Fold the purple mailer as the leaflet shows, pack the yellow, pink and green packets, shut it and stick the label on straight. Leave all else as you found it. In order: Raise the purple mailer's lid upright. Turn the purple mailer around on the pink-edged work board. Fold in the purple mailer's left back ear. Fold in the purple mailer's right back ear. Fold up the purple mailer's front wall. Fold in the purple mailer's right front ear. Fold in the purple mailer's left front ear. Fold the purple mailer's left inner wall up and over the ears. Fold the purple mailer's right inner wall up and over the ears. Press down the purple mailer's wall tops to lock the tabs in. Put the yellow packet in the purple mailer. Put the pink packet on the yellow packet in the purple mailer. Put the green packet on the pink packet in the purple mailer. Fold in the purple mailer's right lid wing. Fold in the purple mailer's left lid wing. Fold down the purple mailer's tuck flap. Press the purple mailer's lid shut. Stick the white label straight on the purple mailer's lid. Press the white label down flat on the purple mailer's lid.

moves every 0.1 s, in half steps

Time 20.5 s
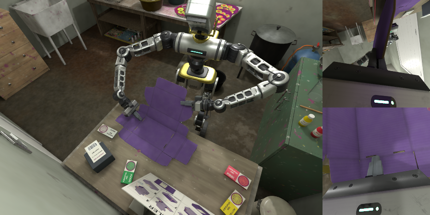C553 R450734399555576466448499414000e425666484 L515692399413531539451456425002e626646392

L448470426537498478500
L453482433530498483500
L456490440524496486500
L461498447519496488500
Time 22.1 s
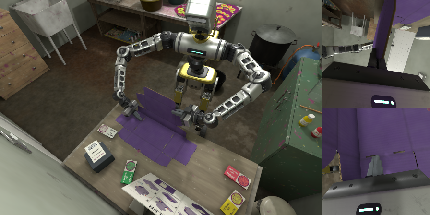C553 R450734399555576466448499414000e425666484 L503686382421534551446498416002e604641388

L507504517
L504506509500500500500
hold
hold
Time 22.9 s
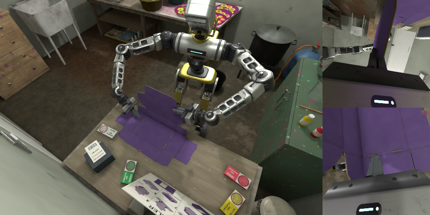C553 R447727401555577467449500414012e424662486 L504686384420534550446497416002e606640388

R460392519506500508500
R461384516509500516500
R467378509513502521500
R476374504514502523500
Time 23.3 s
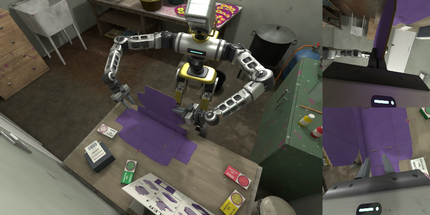C553 R439700404544585472448499415034e423651491 L504686384420534550446496416002e606639388

R486374502514502524500
R509378501515502526500e515432474
R533382497515500526500e522428465
R558392493515500526500e529430455
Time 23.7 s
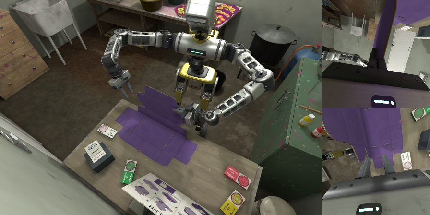C553 R443673404526595482447498415034e426637486 L504686384420534550446496416002e606639388

R575404488514502524500e538432450
R593422483514502523500e547434442
R605440481513502521500
R615468474509500518500
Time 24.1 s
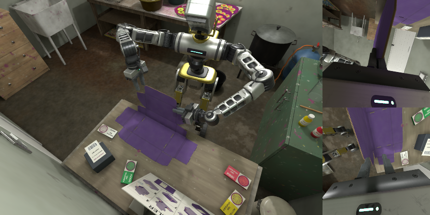C553 R464657400508599491446497416034e436622473 L504686384420534550446496416002e606639388

R619492468508500514500
R613504469506500510500
R603508471506500508500e567478442
R583508476503502507500e561482453
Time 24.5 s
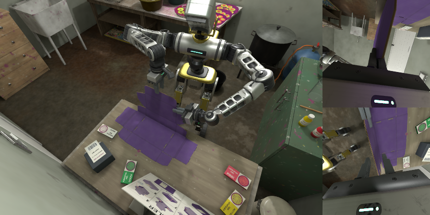C553 R488658394500600496446497416034e451616458 L504686384420534550446496416002e606639388

R566506481502500506500e548490465
R537504489e528496480
R511504495500500500500
hold
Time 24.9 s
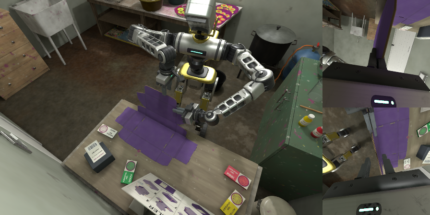C553 R495659392498600497446496416034e458614453 L504686384420534550446497416002e606639388

hold
hold
hold
R497536499
R497572497
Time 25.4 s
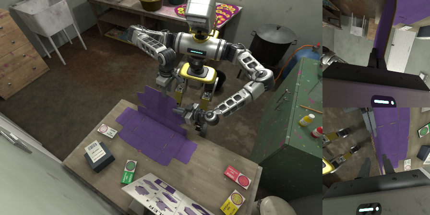C553 R495664392498600497446496416034e457616453 L504686384420534550446496416002e606639388

R496586495500502500500
R496584495
R497574497
R497558499
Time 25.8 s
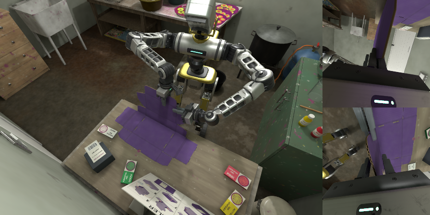C553 R494681391498600497445496416034e453623451 L504686384420534550446497416002e606639388

R500532500
hold
hold
R499500498500500500466
hold
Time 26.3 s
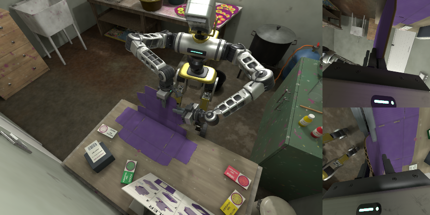C553 R494684391498600497445496416032e452625451 L504686384420534550446497416002e606639388

hold
R500500500
hold
hold
L500504500502500499532
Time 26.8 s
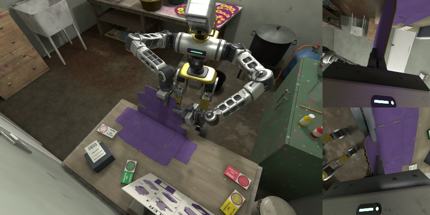C553 R494684391498600497445496416002e452625451 L504686384420534550446497416003e606639388

hold
L500500500500500500500
hold
L521490487
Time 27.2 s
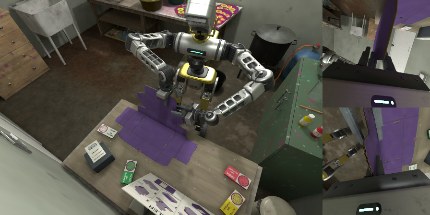C553 R494684391498600496445496416002e452625451 L504687384420534550446497416034e606639388

L556476464
L585466443496502502466
L598464438490506506500e558508511
R501496502 L583476444475514513500e544522506
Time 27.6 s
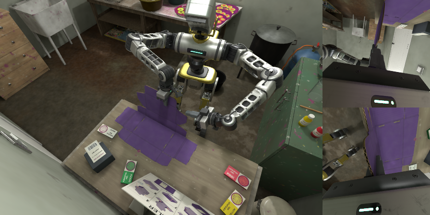C553 R494683391497600496445496416002e452625451 L523679372421534550444490418000e616639390

R505486507 L554498458456526520500e513524499
R508470514 L530512473444532527500e493518494
R510454520 L518516480441534531500
R514438524e507466517 L516518481441534529500
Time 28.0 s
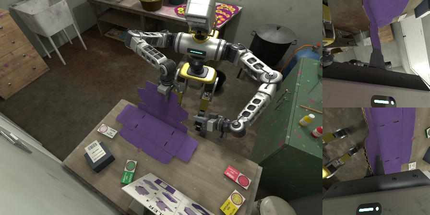C553 R496676394497600496445495416002e453621453 L530682366426540553434448447000e617643390

R519428529502502499500e510460520 L515520479441532529500
R520422528502508499500 L513520479441534531500
R520422527502514499500 L514520481442536528500
R515426520500520500500 L513520479442536528500
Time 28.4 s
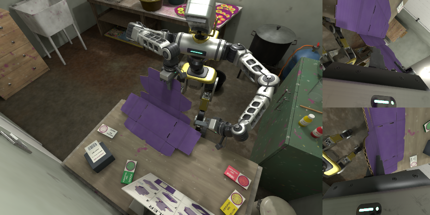C553 R500658400497600497439496421002e455613457 L533686361430548553440420494000e615647389

R512430514500526500500 L515520479443536530500
R509442507500534500500 L515518479445538529500
R504458498500540500500 L515518479444540527500
R493474488500544500500 L515520479444540527500
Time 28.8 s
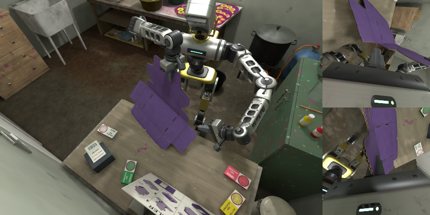C553 R501647401497600498420496441002e460607459 L536690356434556551465418544000e613650388

R487488479500548500500 L515520479444538527500
R483498475500552500500e518492497 L513518479444540527500e497500499
R479500474500556500500 L513518479445542525500
R475500476498560501500 L512516482445542525500
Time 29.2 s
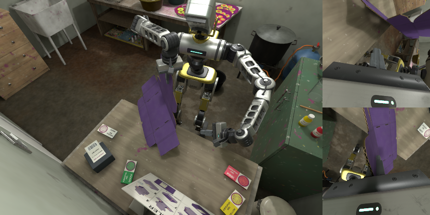C553 R497646396497600499402497478002e464606458 L539694352437563546499441581000e612651388

R472500475499564503500 L511514485445544523500
R473500477501566502500 L511514485446546522500
R471500482500566500500 L510514483446546522500
R468500485498568501500 L508514484446546522500
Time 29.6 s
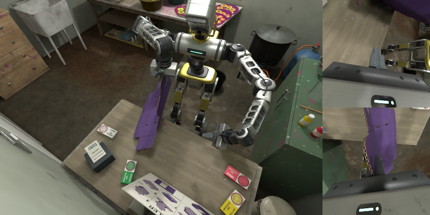C553 R491646391496600501404496529002e466606456 L542698348440570539537481591000e612652388

R467500488498570501500 L507510486446546520500
R475500493500554500500 L507506491459536515500
R488500498500524500500 L503504497481516506500
L500500500496504502500
